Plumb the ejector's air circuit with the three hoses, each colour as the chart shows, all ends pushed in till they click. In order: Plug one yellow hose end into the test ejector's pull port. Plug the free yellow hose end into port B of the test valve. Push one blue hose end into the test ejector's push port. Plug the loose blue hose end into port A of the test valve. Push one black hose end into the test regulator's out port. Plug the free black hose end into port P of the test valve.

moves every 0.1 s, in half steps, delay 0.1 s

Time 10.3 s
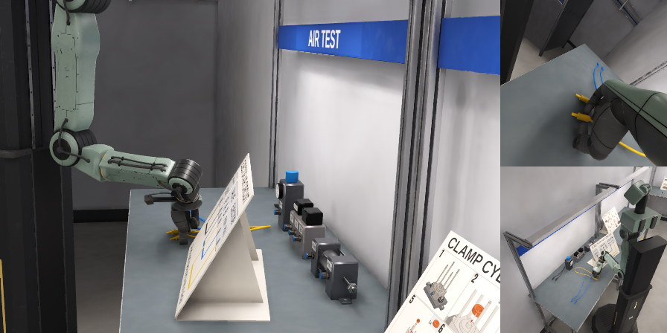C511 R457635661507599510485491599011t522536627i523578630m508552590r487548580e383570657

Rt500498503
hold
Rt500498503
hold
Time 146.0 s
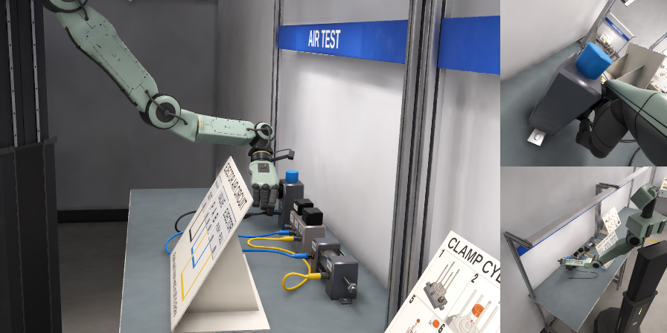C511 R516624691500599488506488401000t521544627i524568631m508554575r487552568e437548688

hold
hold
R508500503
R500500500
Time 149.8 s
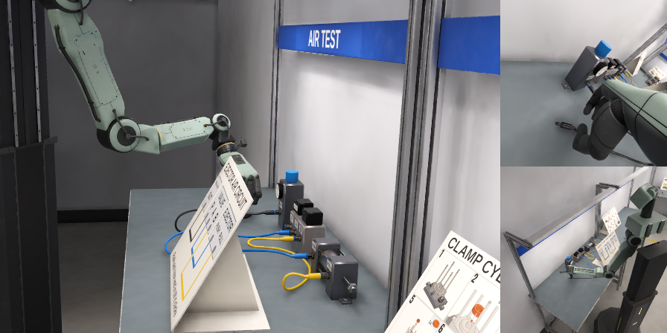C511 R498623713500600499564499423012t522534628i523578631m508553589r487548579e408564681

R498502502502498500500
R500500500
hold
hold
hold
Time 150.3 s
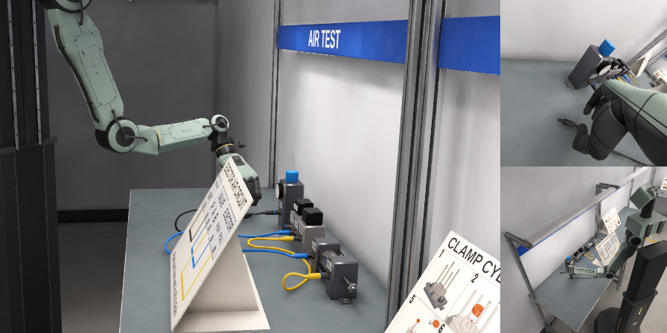C511 R498623714500600500565500424012t522534628i523578631m508553589r487548579e408564680

R504508502502494496500
R506516504507488492500
R508522507509486491500
R510524507511484491500
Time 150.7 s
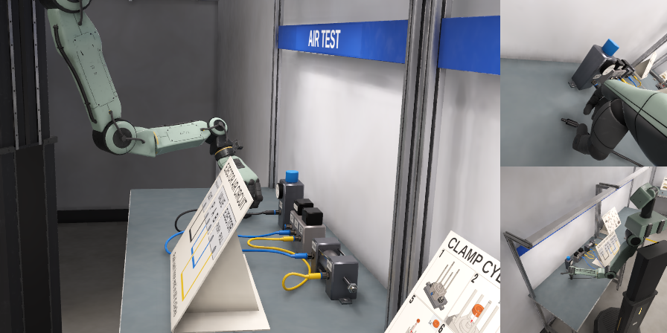C511 R499626715503600503570500428012t522534628i523578631m508553589r487548579e406565679

R506528504509488493500
R504530502506492494500
R502530502
R500526500
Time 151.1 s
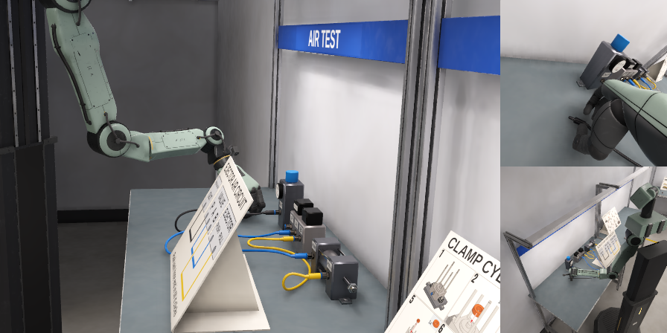C511 R501632716507599509576500434012t522534628i523578631m508553589r487548579e403566676

R500514500
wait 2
Rt500501500i500498499
Rt500505500i500494499
hold
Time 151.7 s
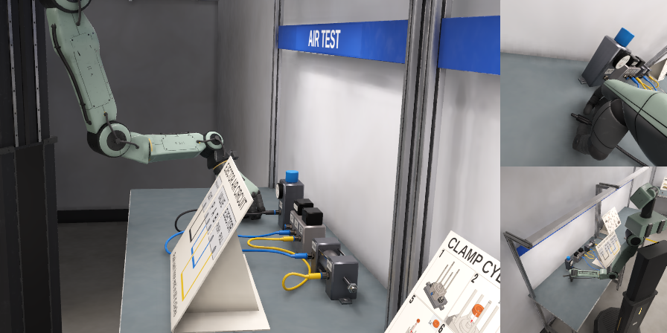C511 R500635716507599509576500434012t522534628i523578631m508553589r487548579e403566676

Ri500495500
Ri500496500
Rt500501500i500496500
Rt500501500i500495500
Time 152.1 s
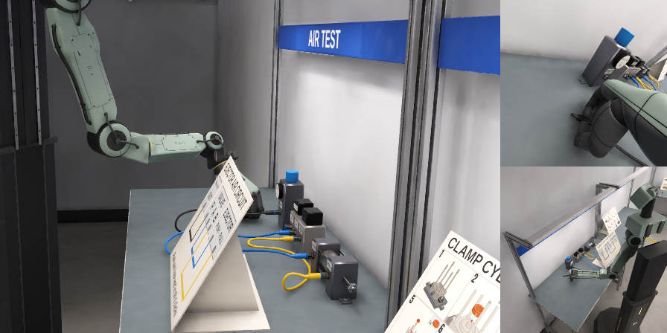C511 R500635716507599509575500434004t522539629i524572630m508553589r487548579e403566676

Rt500503500i500495500
Rt500501500i500501500
Rt501508496i501493496m500500499r500501499
Rt502516491i503485490m500500496r500500497
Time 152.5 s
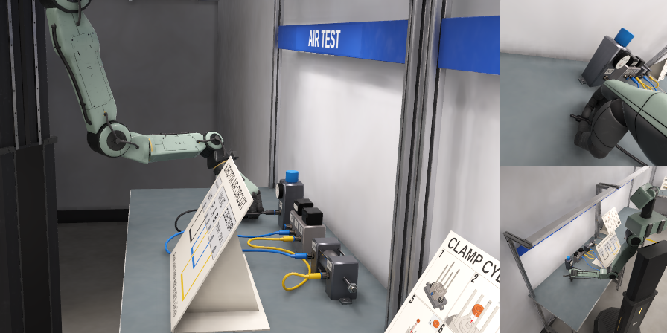C511 R501635716507599509575500434001t522540629i524568631m508553589r487548579e403566676

Rt503522487i505479486r500500496
R500498500m500500496
R500488500t503522489i502479487m500500496r500500497
R500476500m500500496r500500497
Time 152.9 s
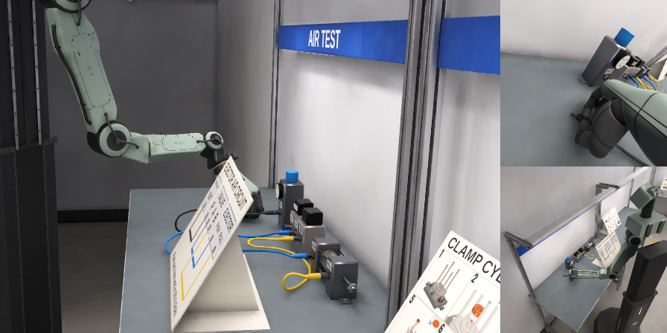C511 R501635716507599509575500434000t522543627i525567630m508553585r487548575e403566676

R500462500m500500496r500500497
R500452500i505479485m500500496r500501497
R500456500r500501497
R500466500t504521488m500500497r500501497
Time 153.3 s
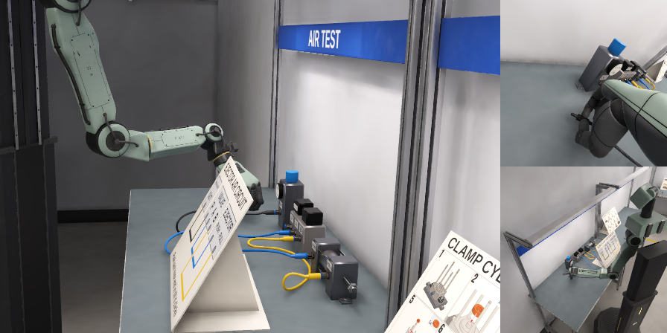C511 R500627716508599509575500434000t522543628i525567631m508553580r487549572e402567675

R500482500
Rm500501498r500501498
hold
hold
Rr500502499
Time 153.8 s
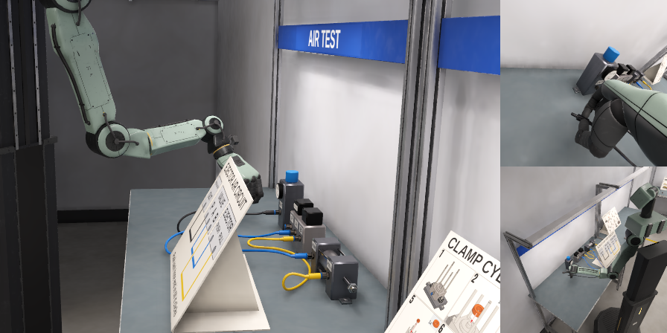C511 R500623716507599509575500434000t522543628i525567631m508554576r487551568e402567675

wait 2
R503486484498508500500
R507472466498514498500
R508466446498522498500
R509466429496528500500
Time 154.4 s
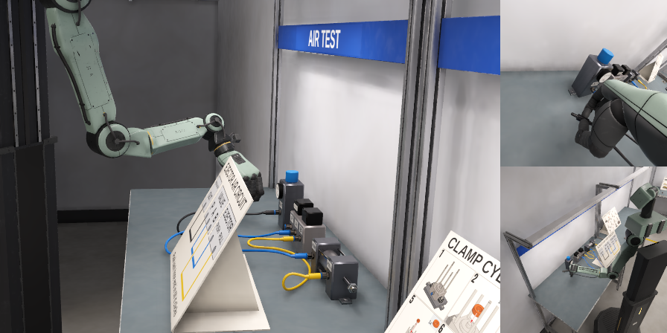C511 R501619713509599508572499430000t522543628i525567631m508554576r487552567e402567675

R514470417496532502500
R517478409494532502500
R517488405494534500500
R517494405494534500500
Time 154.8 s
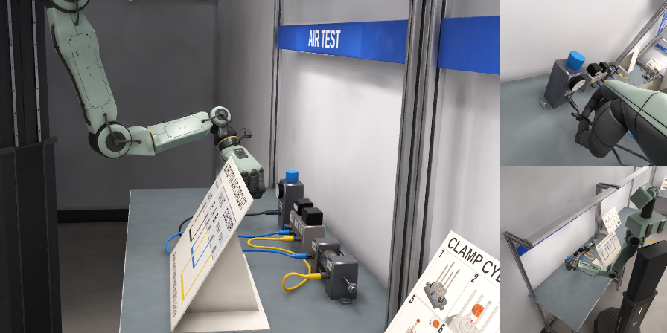C511 R504613695510599503554497416000t522543628i525567631m508554576r487552567e404566673

R519500405494534502500
R523506405494534502500
R529512408494534502500
R533516412494532504500
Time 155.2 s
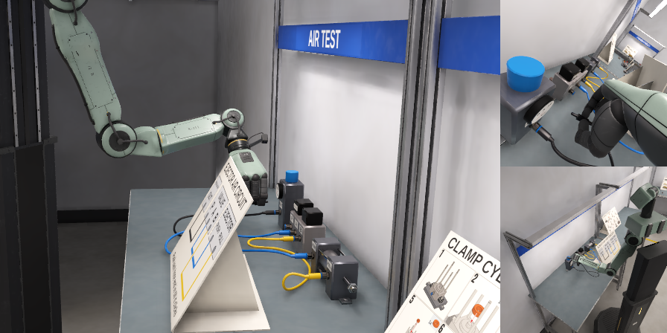C511 R509613673510600498530495405000t523543628i525567631m508554576r487552567e410565671

R532528426496528504500
R526538444496522502500
R517540467496512500500
R507536486498504500500
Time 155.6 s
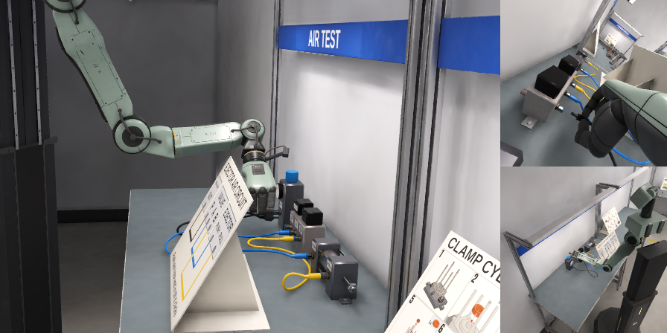C511 R515619657506600493509493401000t523543628i525567631m508554576r487552567e421561669

R502522496
R500506500500500498500
hold
hold
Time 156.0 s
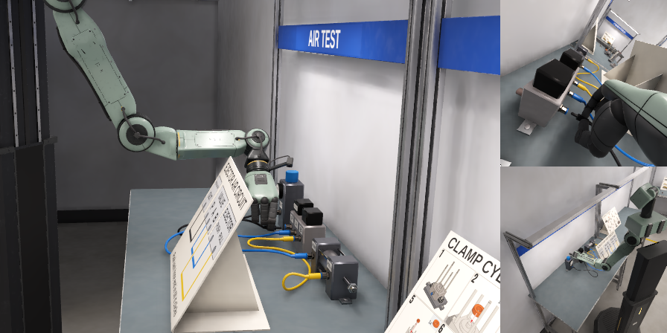C511 R516624655506599492507492401000t523543628i525567631m508554576r487552567e423561669

hold
hold
hold
hold
Rt503520489i505478484
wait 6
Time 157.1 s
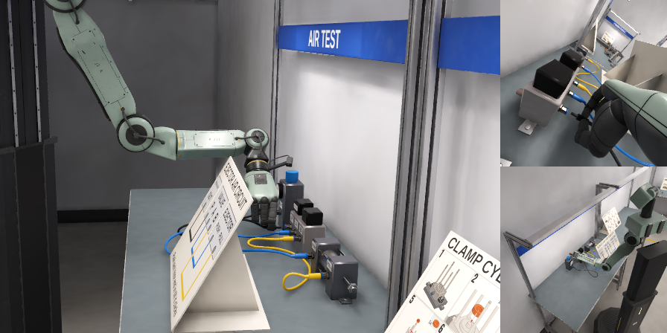C511 R516624655507599492507492401000t523543628i525567631m508554576r487552567e423561669

hold
hold
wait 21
R502500500496500500500
R506500502494500500500
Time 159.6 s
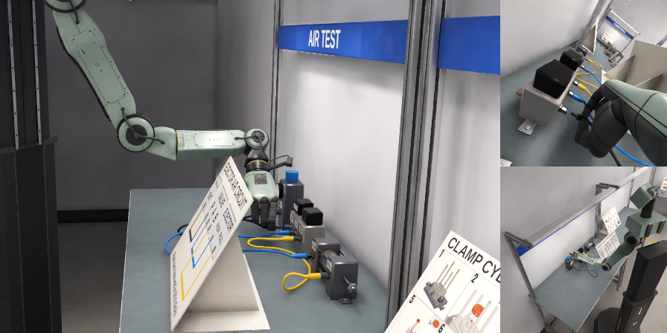C511 R516624655507599492507492401000t523543628i525567631m508554576r487552567e423561669

R508500505494500500500
R508500503494500500500t502520490i505478483
R510500503
R510500501
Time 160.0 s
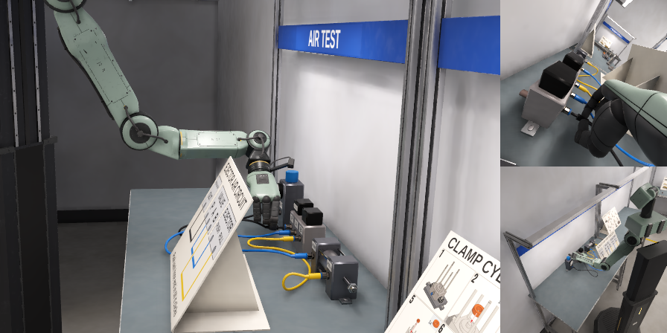C511 R518624655507599488507487401000t523543628i525567631m508554576r487552567e425560670

R508500501
R510500501
hold
hold
